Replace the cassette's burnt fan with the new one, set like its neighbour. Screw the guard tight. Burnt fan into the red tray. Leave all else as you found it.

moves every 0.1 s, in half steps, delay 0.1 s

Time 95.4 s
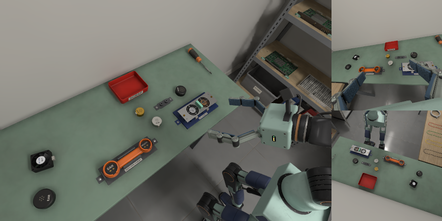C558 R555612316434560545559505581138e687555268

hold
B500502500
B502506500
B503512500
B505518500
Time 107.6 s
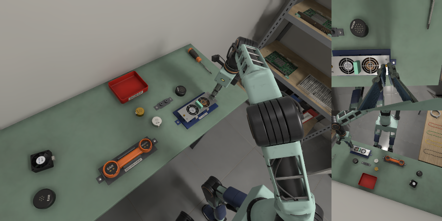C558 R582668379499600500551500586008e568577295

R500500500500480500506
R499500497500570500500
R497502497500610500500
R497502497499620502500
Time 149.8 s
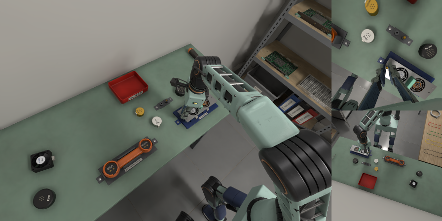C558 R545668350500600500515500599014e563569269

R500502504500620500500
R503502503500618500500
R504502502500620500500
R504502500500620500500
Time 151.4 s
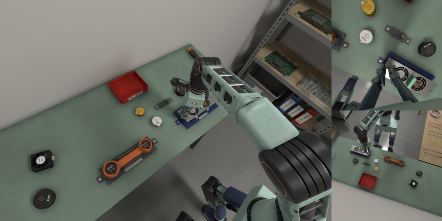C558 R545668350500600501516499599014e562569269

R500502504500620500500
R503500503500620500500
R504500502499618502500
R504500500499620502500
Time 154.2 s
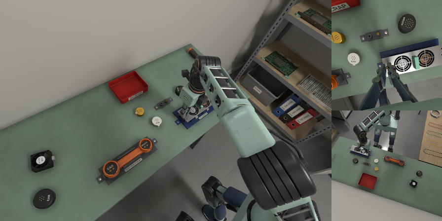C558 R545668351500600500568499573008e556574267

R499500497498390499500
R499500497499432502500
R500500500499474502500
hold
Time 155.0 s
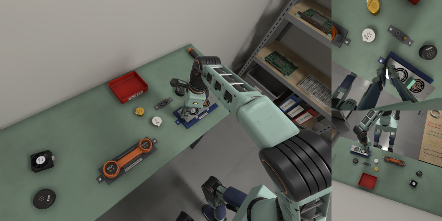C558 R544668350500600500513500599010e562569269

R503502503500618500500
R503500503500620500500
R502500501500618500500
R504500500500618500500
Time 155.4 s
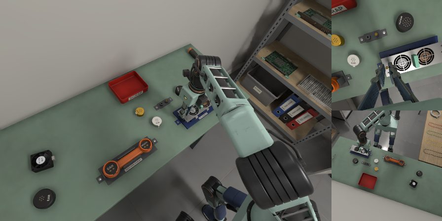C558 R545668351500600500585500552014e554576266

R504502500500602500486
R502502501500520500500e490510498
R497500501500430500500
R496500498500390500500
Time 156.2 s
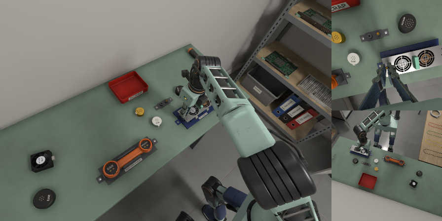C558 R545668351501600500568499573008e556574267

R499500497500398500510
R500500500499480502506e504500502
R501500503499568502500
R499500502499612502500
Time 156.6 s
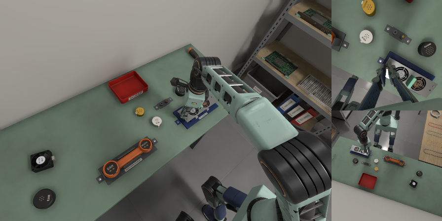C558 R545668350500600501516499599013e562569269

R501500503499620502500
R503500503500620500500
R503500503500620500500
R504502502500618500500
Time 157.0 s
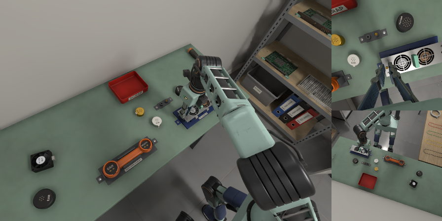C558 R545668351500600500585500552014e554576266

R504502500499602502486
R500500500500518500500
R496500498500432500500e515484505
R496500498498390499500
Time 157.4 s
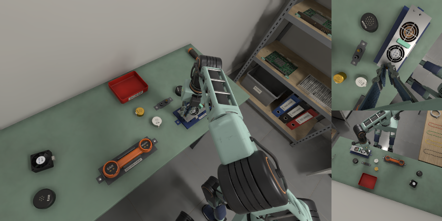C558 R545668351500600500600500496008e549581265

R496500498498380499500
R497500497500380500500
R497500497500382500500
R499500497500382500500
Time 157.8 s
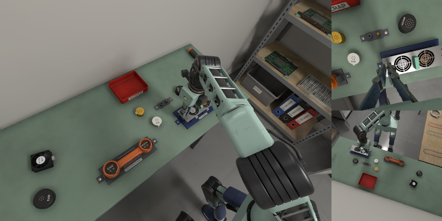C558 R545668351501600500568499573008e556574267

R499500497500398500510
R500500500499480502506
R501500503499568502500
R501500503499612502500e459530488
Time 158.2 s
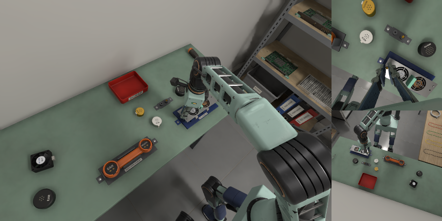C558 R544668350500600500516499599016e562570269

R501500503499620502500
R503500503500620500500
R504500502500620500500
R502500501500618500500
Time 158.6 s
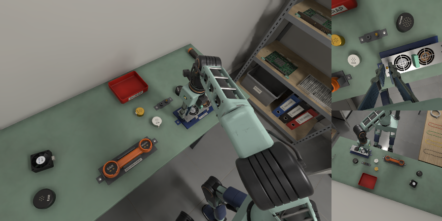C558 R545668351500600500586500552014e553576266

R504502500500604500486
R500502500500520500500
R498500499500430500500
R496500498500390500500e531468510
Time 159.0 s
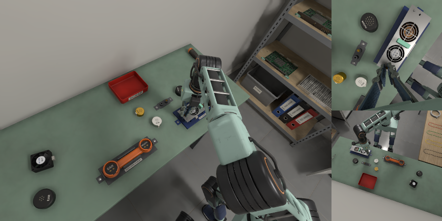C558 R545668351501600500600499496008e549581265

R496500498498380499500
R497500497498380499500
R497500497500380500500
R497500497500380500500
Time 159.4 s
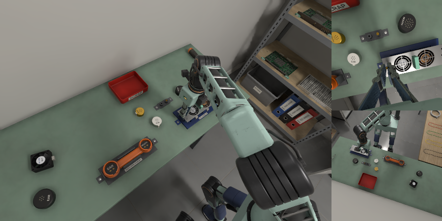C558 R545668351501600500568499573008e556574267

R499500497500390500500
R499500497499432502500
R500500500499476502500
hold
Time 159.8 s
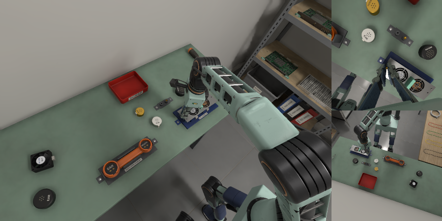C558 R544668350500600501501499600008e563568269

hold
R499500502500550500510e477516492
R501500503500600500506
R501500503500618500500
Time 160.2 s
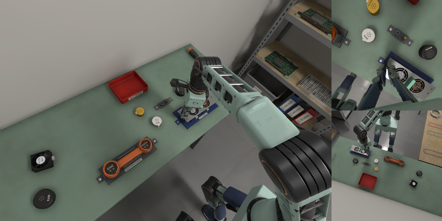C558 R544668350500600500513500599010e562569269

R503500503499620502500
R503500503500618500500
R504502502500620500500
R502502501500620500500
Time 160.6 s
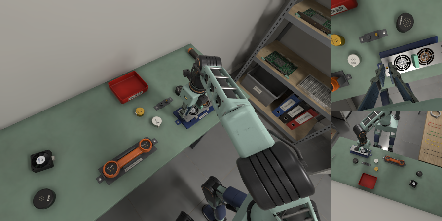C558 R545668351500600500585500552014e554576266

R504500500500602500486e466536493
R500500500500520500500
R498500499500430500500
R496500498500388500500
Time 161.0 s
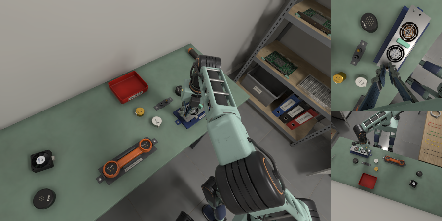C558 R545668351501600500600499496009e548582265

R496500498500382500500
R496500498498382499500
R497500497498380499500
R497500497500380500500e536472512
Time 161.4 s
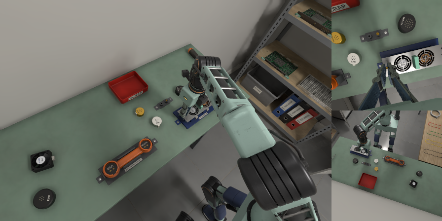C558 R545668351501600500569499573008e556574267

R499500497499400502510
R500500500499482502506
R501500503499570502500
R499500502500610500500
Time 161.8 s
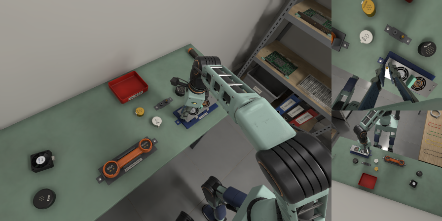C558 R545668350500600500517500599015e561570269

R501500503500618500500
R503500503500620500500e458536487
R504500502499620502500
R504500502499618502500
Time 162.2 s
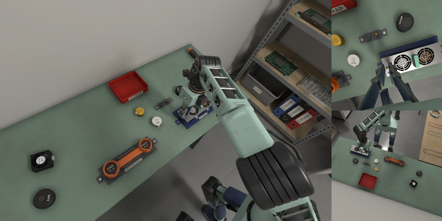C558 R545668351501600500586500552014e553576266

R504500500500600500486
R500502500501520498500
R496502498500430500500
R496500500500388500500e531470510
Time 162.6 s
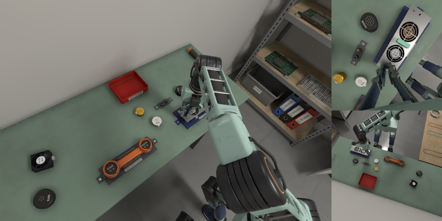C558 R545668351501600500600499496009e548581265

R496500498500382500500
R496500498500382500500
R497500497500380500500
R497500497500382500500
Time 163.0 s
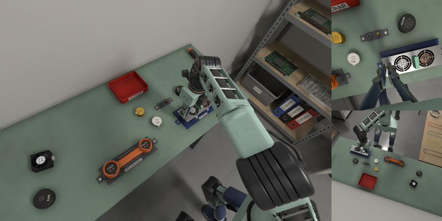C558 R545668351501600500568499573008e556574267

R499500497500398500510
R500500500499480502506
R499500502499568502500
R500500504499610502500e458532487
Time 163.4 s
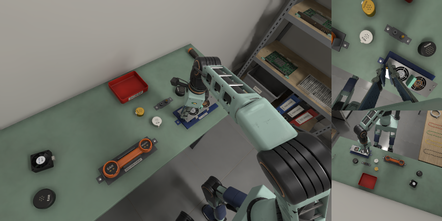C558 R545668350500600500517499599013e562569269

R503500503500620500500
R504500502500618500500
R504500502500620500500
R504500502499620502500
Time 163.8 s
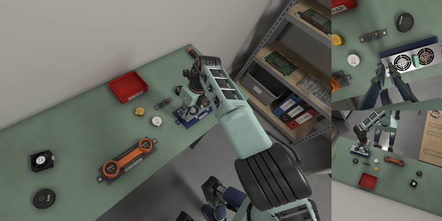C558 R545668351500600500585499553014e553576266

R502502501499602502486
R500500500500520500500
R498500499501432498500
R496500498500388500500
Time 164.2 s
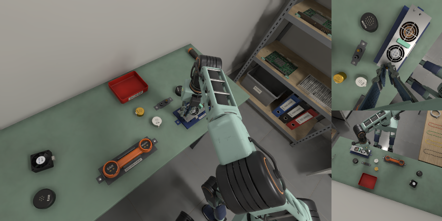C558 R545668351500600500600500496009e548581265

R496500498500380500500
R496500498500380500500e534470511
R497500497500382500500
R497500497498382499500
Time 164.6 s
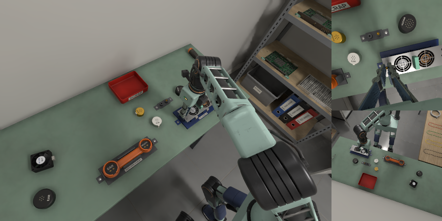C558 R545668351500600500568499574008e556574267

R499500497498390499500
R499498497500432500500
hold
R500498500499496502500
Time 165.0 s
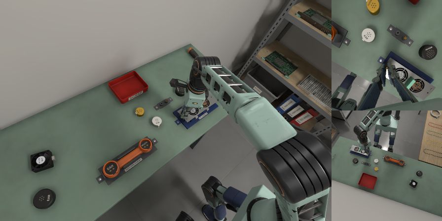C558 R544668350501600500501500600008e563569269

hold
hold
hold
hold
hold
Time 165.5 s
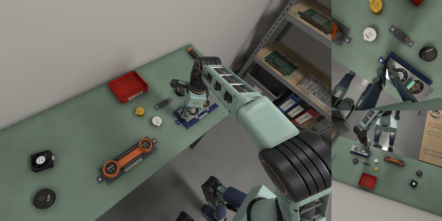C558 R544668350500600500499500600008e563569269

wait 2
R499498502500550500510
R501498503500600500505
R501498503500618500500
R501498503500620500500e456534486
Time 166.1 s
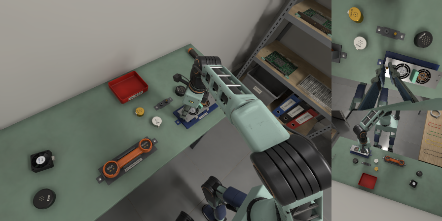C558 R544668351500600500545500589013e560571268

R503500503500618500500
R504502502500618500500
R504502500500618500500
R503500499500602500487
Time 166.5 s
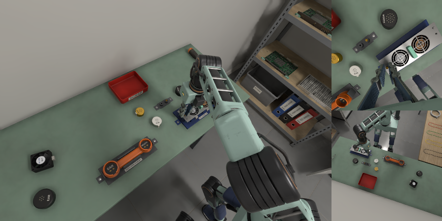C558 R545668351500600500598500521013e551578265

R502500501500520500500
R498500499500430500500
R496500500500388500500e531470510
R496500500500380500500
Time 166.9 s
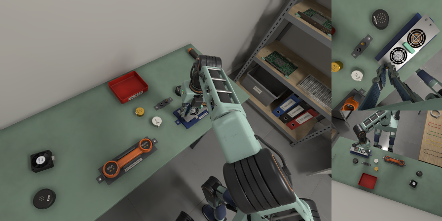C558 R545668351500600500597500525008e550579265

R496500498500380500500
R496500498500382500500
R497500497500380500500
R497500497500398500510
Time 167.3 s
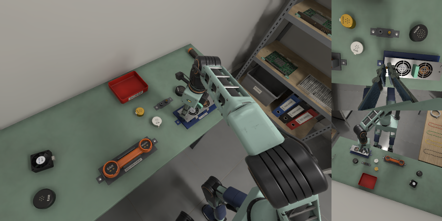C558 R545668350501600500541499591008e558572267

R498500499499480502506
R499500502499568502500
R501502503499610502500e459530488
R503500503500618500500
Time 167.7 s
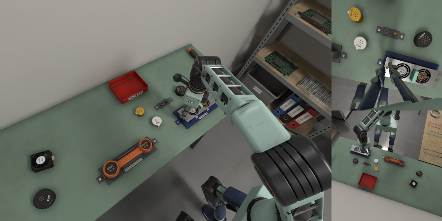C558 R544668350500600500545500589014e560571268

R503500503500618500500
R504500502499620502500
R504500500499618502500
R504500502500602500486
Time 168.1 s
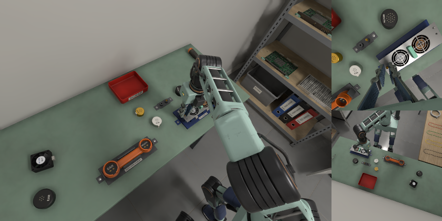C558 R545668351500600500598500520014e551578265

R500500500500518500500
R498500499500432500500
R496500498500388500500e529470509
R496500498501380498500
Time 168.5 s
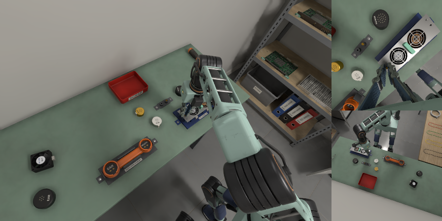C558 R545668351500600500597500525008e550579265

R496500498501380498500
R497500497498382499500
R497500497498380499500
R499500497500396500510
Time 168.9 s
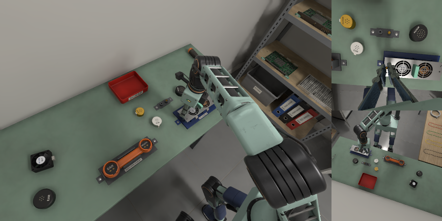C558 R544668350501600500540499591008e557573267

R500500500499480502506
R501500503499570502500
R501500503499612502500
R501500503499620502500e458534485
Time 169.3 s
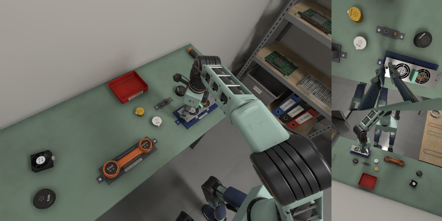C558 R544668351500600500545500589014e560571268

R503500503500618500500
R502502501500618500500
R503500499500618500500
R504500500500604500486
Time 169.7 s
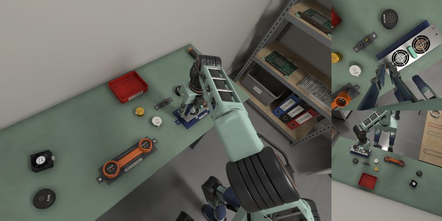C558 R545668351500600500598500521014e551578265

R501500503500520500500
R497500501500430500500
R496500500500388500500e532468508
R496500498500380500500
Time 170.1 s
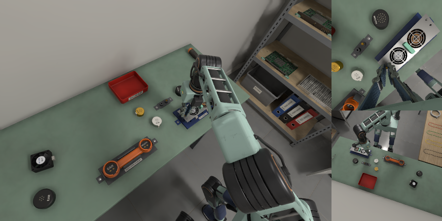C558 R545668351500600500597499526008e550580265

R496500498500382500500
R496500498500380500500
R497500497500380500500
R497500497500390500500
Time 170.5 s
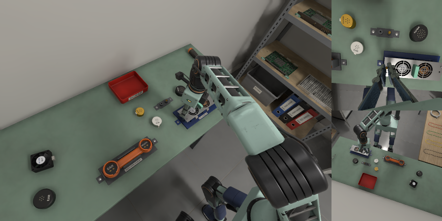C558 R545668350501600500540499592008e558572267

R499500497499432502500
R498500499499476502500
R498500499500496500500
hold
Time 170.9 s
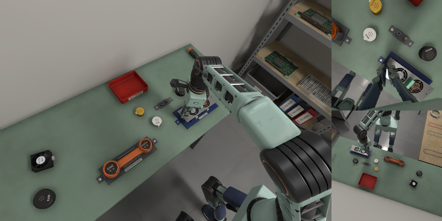C558 R544668350500600500499500600008e563568269

R498500499500508500510
R499500502499550502506
R501502503499594502500e463526490
R503500503500616500500
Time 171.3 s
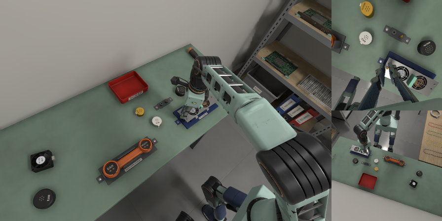C558 R544668350500600500524500597014e562569269

R501500503500620500500
R503500503500620500500
R505500503500618500500
R504500502500618500500
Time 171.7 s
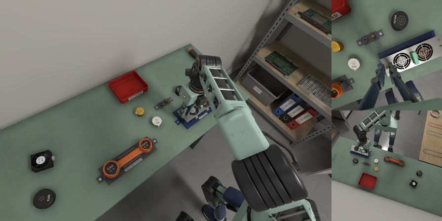C558 R545668351500600500591500542014e553576266

R504502502499604502486
R500502500500520500500
R498500499500430500500
R496500498500388500500e531468510
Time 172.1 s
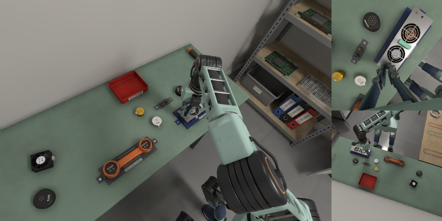C558 R545668351501600500600499504008e548581265

R496500498500380500500
R497500497500382500500
R497500497500382500500
R498500495498382499500
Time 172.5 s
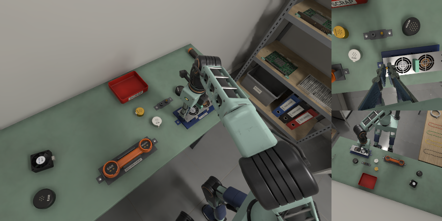C558 R544668351500600500559500580008e556574267

R500498496498390499500
R499496497500430500500
R501492498
R500492500
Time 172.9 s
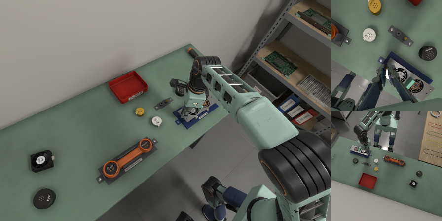C558 R544668350500600500499500600008e563569269

hold
R500492500500500500500
hold
R500492500500508500510
R501496503500550500506
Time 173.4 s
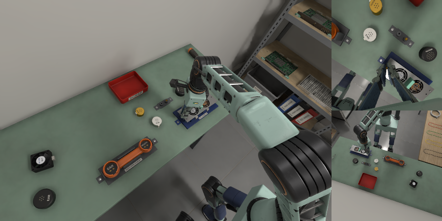C558 R544668350500600500500500600008e563569269

R501500503500594500500e464526488
R501508503500614500500
R502504501500618500500
R504502502500618500500
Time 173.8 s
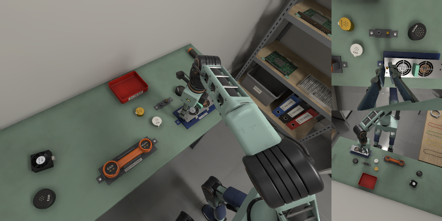C558 R544668351500600500563500577014e557573267

R504502502500618500500
R504500502499618502500
R504500500499602502486e468536492
R502500501500520500500
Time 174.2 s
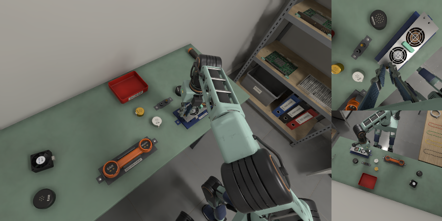C558 R545668351500600500600500501014e549580265

R496502498501432498500
R496500498500388500500
R496500498500380500500
R496500498500380500500
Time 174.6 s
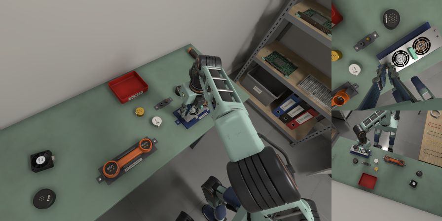C558 R545668351500600500588500547008e551578265

R497500497500382500500
R497500497500380500500
R499500497500390500500
R499496497500430500500
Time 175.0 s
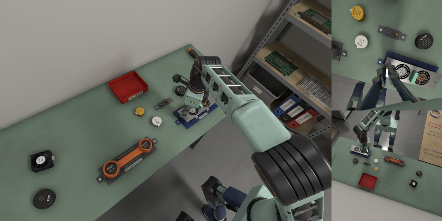C558 R544668350500600500520500598008e560571268

R501492498500474500500
hold
hold
hold
